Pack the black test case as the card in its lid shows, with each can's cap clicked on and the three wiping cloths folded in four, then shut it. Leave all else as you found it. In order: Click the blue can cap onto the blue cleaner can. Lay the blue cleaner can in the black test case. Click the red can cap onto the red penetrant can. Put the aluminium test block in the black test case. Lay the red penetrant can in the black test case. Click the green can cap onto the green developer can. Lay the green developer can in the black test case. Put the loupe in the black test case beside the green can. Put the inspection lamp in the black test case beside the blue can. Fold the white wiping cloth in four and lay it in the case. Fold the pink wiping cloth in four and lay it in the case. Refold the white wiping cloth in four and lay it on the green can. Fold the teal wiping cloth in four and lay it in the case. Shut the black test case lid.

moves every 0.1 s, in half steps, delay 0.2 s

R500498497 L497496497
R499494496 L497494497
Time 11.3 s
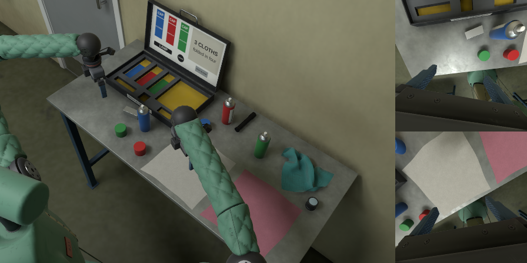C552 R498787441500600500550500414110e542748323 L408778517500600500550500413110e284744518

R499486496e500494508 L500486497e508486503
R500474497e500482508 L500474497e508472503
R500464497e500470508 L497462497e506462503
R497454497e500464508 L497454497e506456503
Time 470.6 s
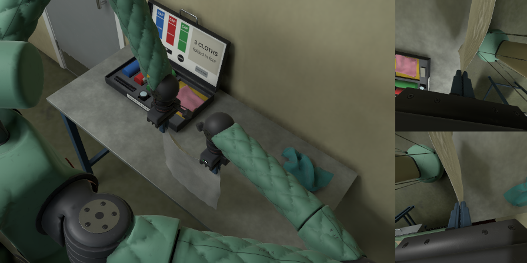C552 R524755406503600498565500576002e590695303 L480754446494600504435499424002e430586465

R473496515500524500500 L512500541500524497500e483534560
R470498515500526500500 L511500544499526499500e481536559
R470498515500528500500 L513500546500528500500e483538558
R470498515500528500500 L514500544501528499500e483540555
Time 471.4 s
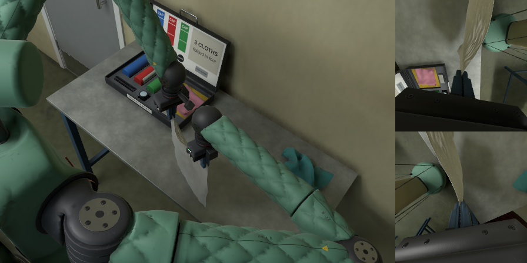C552 R515755412502600497587500549002e591698317 L487755463496600505413499452002e421595484

R460500519500526500500 L509500538500526500500e458570581
R456498520500526500500 L509500536501526499500e461572575
R453498520500528500500 L506500533501528499500e463572568
R450500520500528500500 L506500530500528500500e464572564
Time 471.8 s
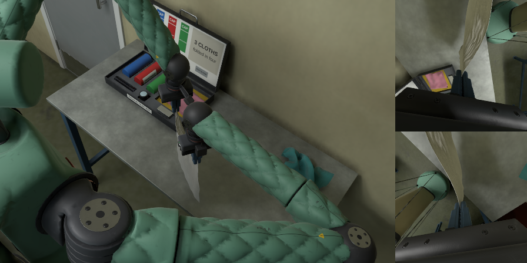C552 R507756416501600497595500530002e590701327 L490755472498600505405499470002e411606500

R448500521500528500500 L506500527500528500500e464576561
R448498521500528500500 L505500526500528500500e464572556
R448500521500528500500 L504500524501528499500e467574550
R446500521500528500500 L502500523500528500500e469574546
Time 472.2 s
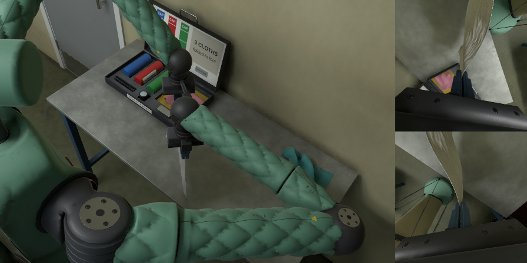C552 R497756421500600496599500510002e589704340 L492756478499600506400499490002e402619511

R447500522500528500500 L502502520500528500500e473572542
R447502520500528500500 L501502516500528500500e475570537
R447502520500528500500 L501502513500528500500
R446502518500528500500 L501502510500528500500
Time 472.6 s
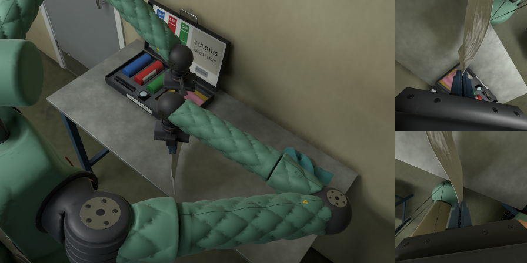C552 R487756426500600496599500489002e585708353 L493757483500600506401499511002e395632520

R444502520500528500500 L501500504501528499500
R444502520500528500500e476518559 L501500501501528499500
R444502520501528501500e474518554 L499502499500528500500
R447502517501528501500e473518550 L499504499499528499500
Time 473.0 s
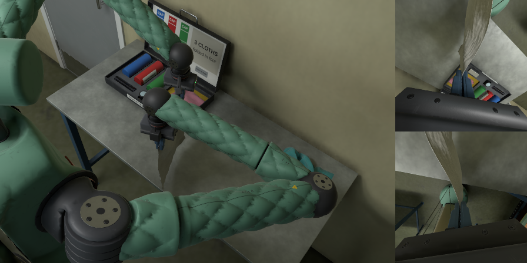C552 R476758430499600496595500469002e580712367 L493757485501600506405499531002e393635521

R446504518500528500500 L499504496499528499500
R446504518500528500500 L499502496500528500500
R450504517500526500500 L497502494501526501500
R457502513500522500500 L499502493500522500500
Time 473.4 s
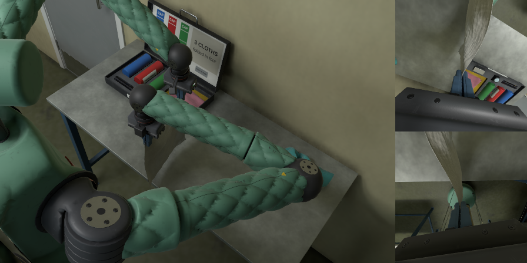C552 R465759435498600497587500451002e574716379 L494758485503600505413500550002e392637522

R469500508500516500500 L500500494500516500500
R479500504501512501500 L499500496500512500500
R490500501
R496498498
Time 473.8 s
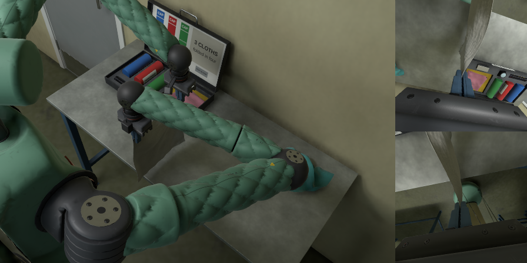C552 R457760438498600497579500438002e569719386 L494759484503600504422500562002e392638522

hold
hold
hold
hold
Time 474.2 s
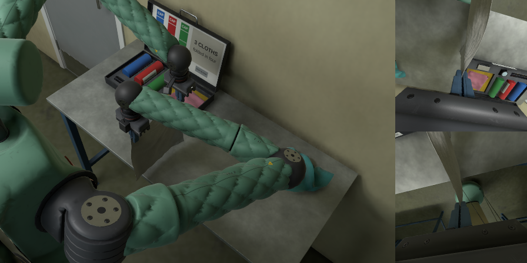C552 R456760438497600497578500437002e569720386 L493759484503600504423500563002e392638522

R502498496 L502496496
hold
L502498496
hold
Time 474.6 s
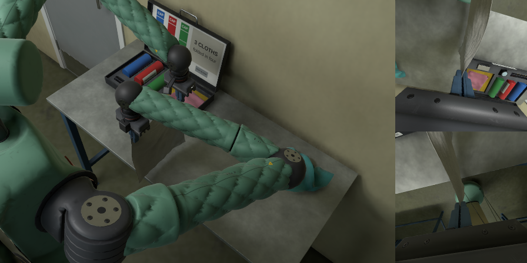C552 R456760438497600497578500437002e569720386 L494759484503600504422500563002e392638522

hold
hold
hold
R499498496
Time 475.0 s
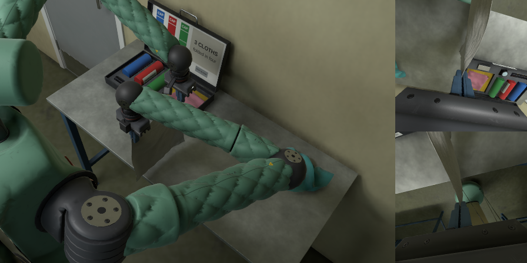C552 R456760438497600497578500437002e569720386 L494760484503600504422500563002e392638522

hold
hold
hold
hold
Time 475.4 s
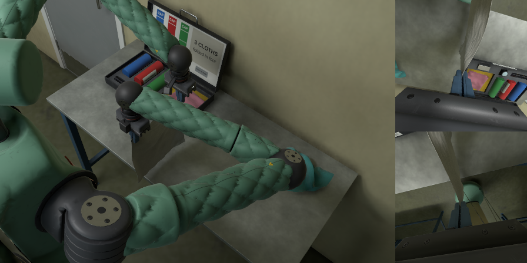C552 R456760438497600497578500437002e569720386 L494760484503600504422500563002e392638522

R499504501 L497502500
R496510504 L496508504
R493518510499500499500 L493518510e497538514
R490522515 L491524514e485560522
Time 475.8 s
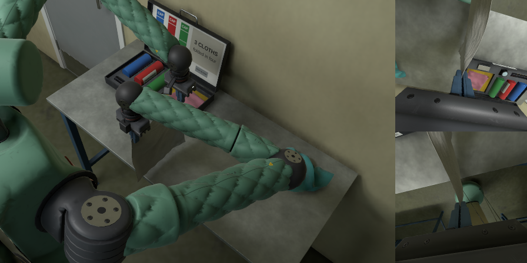C552 R456761438497600497578500437002e569720386 L494760484503600504422500563002e392639523

R485526519501502499500 L485528517e484558521
R480528522501502499500 L481530521e484542515
R477524522500500497500 L475524523500500497500e478530512
R471522522497500497500 L471520522499500496500e470528512
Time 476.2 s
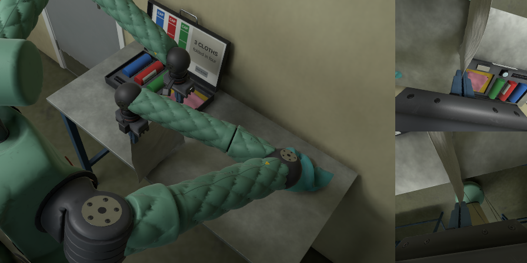C552 R454766442498600497577500437002e565723389 L492766488503600504423500563002e388647526

R470518523497500497500 L470518520496500496500
R468520522497500497500 L470520520e460548516
R471524519 L470524520499500499500e454560518
R473528518 L474526519e464554515
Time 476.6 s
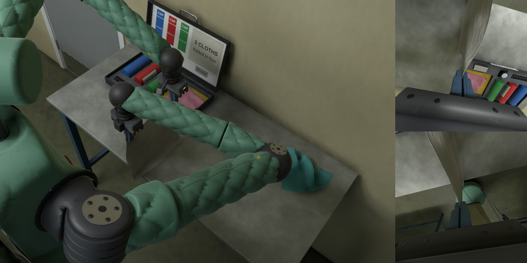C552 R448771447500600495577497437002e559726397 L486771494506600502423503563002e378653529

R475528518501500499500 L475530518e474542511
R477528516 L477528516499500499500e479528506
R477530516499500499500 L476528515e480526505
R474530516 L474528516e471544508
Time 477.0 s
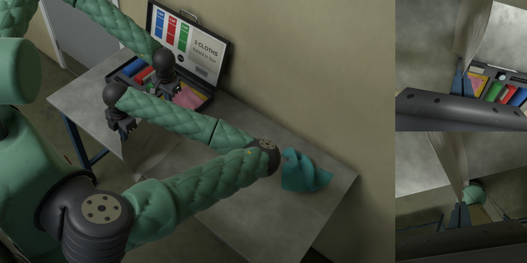C552 R442777452502600495577495437002e554730402 L480777498506600502423504563002e371660531

R473528518 L473530518e464560509
R473530518 L473530518e466550507
R474530516 L473530518500500497500e473536503
R475528518 L477528516
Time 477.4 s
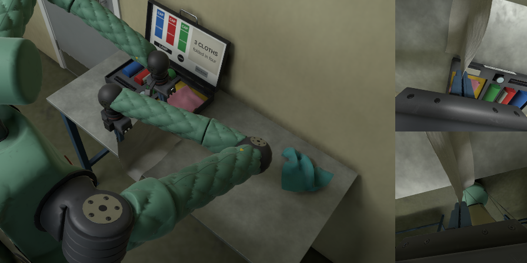C552 R437784456502600494577494437002e548734406 L474784502507600501422505563002e363669532

R474530516499500499500 L476532515
R477528516 L477528516
R474530516 L475528518
R475530518 L473528518499500499500
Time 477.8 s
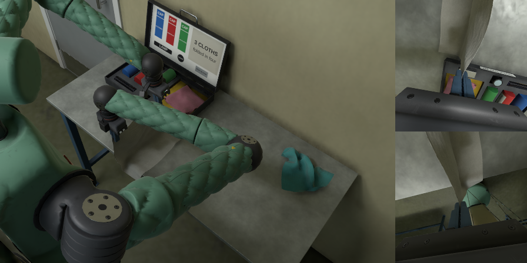C552 R431791461503600493577493437002e542737410 L469791507508600501423506563002e358673533

R478526515 L476526515
R480522511501500499500e489512505 L480522514e483532500
R486516508e481504512 L486514508e483536500
R490510507 L490510504e487532501
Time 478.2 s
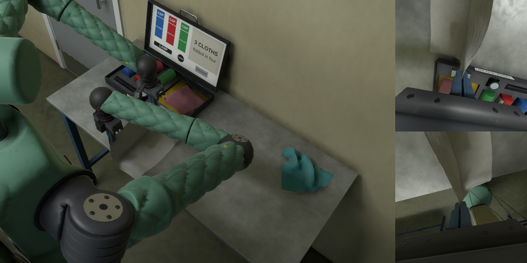C552 R426798465503600493577493437002e537740413 L464797511509600500423507563002e353677533

Le494520500
hold
hold
hold
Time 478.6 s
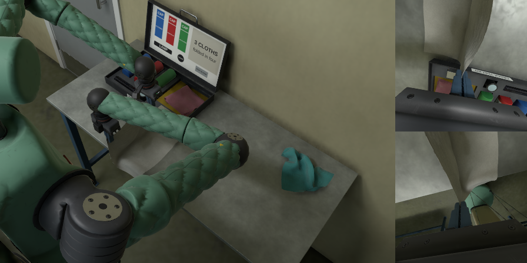C552 R425800466504600493577493437002e535741414 L462799512509600500423507563002e350681532

hold
R497498497
hold
hold
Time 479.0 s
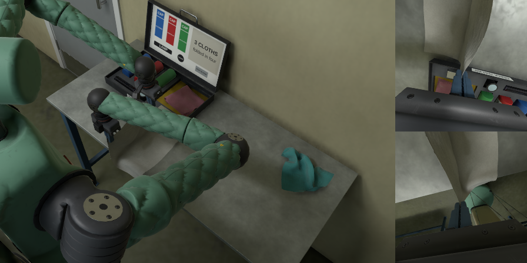C552 R425800466504600493577493437002e535741414 L462799512509600500423507563002e350681532

hold
hold
R504498493 L504498493501500501500
R509500489501502504500 L507500490503500503500
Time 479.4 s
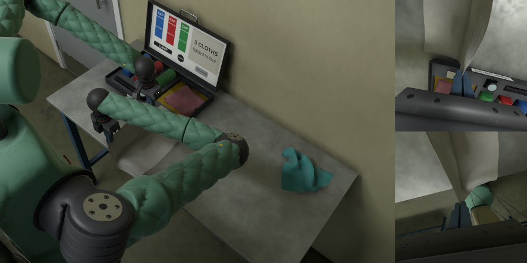C552 R424800466504600493577493437002e535741414 L462799512509600500423507563002e350681532

R513502485504502507500 L512502483505500506500
R516502479508500509500 L518504478507500507500
R521504475510500510500 L522506474508502512500
R523506472510500513500 L523508475510500513500
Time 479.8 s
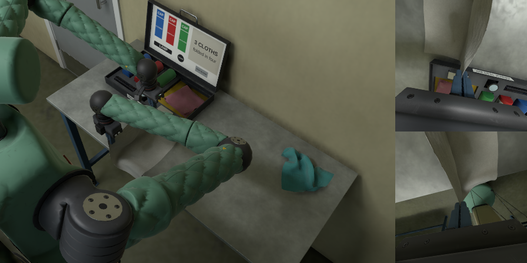C552 R427801464499600496577498436002e539742409 L464800510505600503422502563002e356681533

R522510474510500513500 L523510475510500513500
R522514474510500513500 L522512474510500510500
R520516478508500512500e535510450 L521514475510500510500
R520518478510500510500 L521518475510500510500
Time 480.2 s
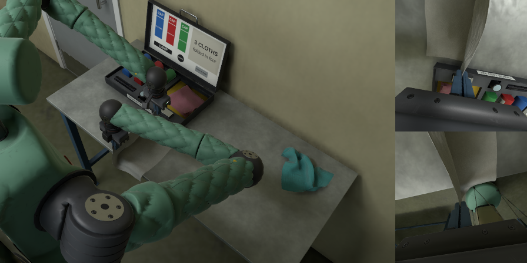C552 R432803459490599503577509437002e547746398 L469803505496599510423491563002e369682533

R520520478508500509500 L520520478508500512500e575510492
R522522477507500510500 L520522478508500512500
R522520479508500512500 L522520479510500510500
R519520479510500510500 L520522478510500510500
